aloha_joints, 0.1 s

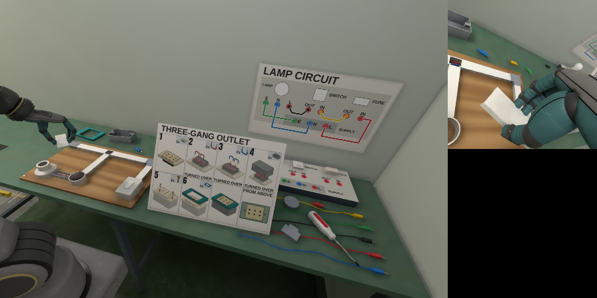R joints -132 22 -95 105 -14 69 81, 368 214 216, 0 0 -100, 79 -62 0, 23, tips 13 21 104, 18 56 105, 3 56 105. Torso joints 492. Base. Camera -41 -376 600, 80 14 -58, 23 -97 8
[-2.304, 0.390, -1.662, 1.827, -0.251, 1.201, 1.406, 0.28, 0.013, 0.021, 0.104, 0.018, 0.056, 0.105, 0.003, 0.056, 0.105, 0.492, 0.000, 0.000, 0.000]

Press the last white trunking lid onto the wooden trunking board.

[-2.290, 0.361, -1.612, 1.875, -0.254, 1.078, 1.374, 0.09, 0.014, 0.037, 0.100, 0.017, 0.047, 0.102, 0.004, 0.050, 0.104, 0.492, 0.000, 0.000, 0.000]
